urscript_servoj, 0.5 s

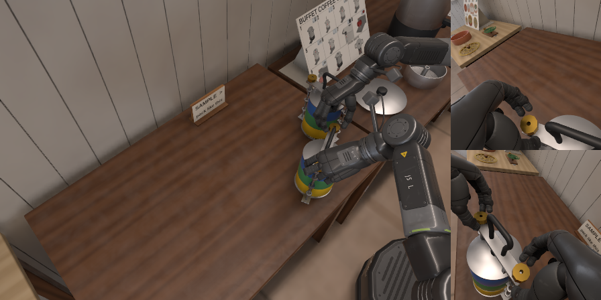R joints 94 7 -77 54 97 -62 9, 610 82 192, -24 25 -94, 75 66 -2, 38, tips 15 20 124, 23 73 126, 6 74 126, -10 40 66, -21 39 59. L joints 97 44 -84 103 52 -94 115, 583 226 192, 28 -21 -94, -60 -80 0, 39, tips 15 -20 125, 24 -74 126, 7 -74 125, -10 -40 66, -21 -39 59. Torso joints 246. Base. Camera 507 728 883, 35 -47 -81, -81 -58 -1
servoj([1.6416, 0.1278, -1.3409, 0.9348, 1.6883, -1.0874, 0.1501]) # right
rq_move(154) # right
set_thumb([0.015, 0.020, 0.124]) # right
set_index([0.023, 0.073, 0.126]) # right
set_middle([0.006, 0.074, 0.126]) # right
set_ring([-0.010, 0.040, 0.066]) # right
set_little([-0.021, 0.039, 0.059]) # right
servoj([1.6894, 0.7720, -1.4644, 1.7996, 0.9016, -1.6354, 2.0150]) # left
rq_move(152) # left
set_thumb([0.015, -0.020, 0.125]) # left
set_index([0.024, -0.074, 0.126]) # left
set_middle([0.007, -0.074, 0.125]) # left
set_ring([-0.010, -0.040, 0.066]) # left
set_little([-0.021, -0.039, 0.059]) # left
set_torso([0.246])
set_base([0.000, 0.000, 0.0000])

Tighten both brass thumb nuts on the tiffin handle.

servoj([1.6612, -0.0368, -1.2755, 0.5413, 1.8970, -1.2864, -0.3974]) # right
servoj([1.7077, 0.6425, -1.4833, 1.7062, 0.9183, -1.8700, 2.2882]) # left
rq_move(150) # left
set_thumb([0.015, -0.019, 0.125]) # left
set_little([-0.021, -0.039, 0.060]) # left
set_torso([0.245])
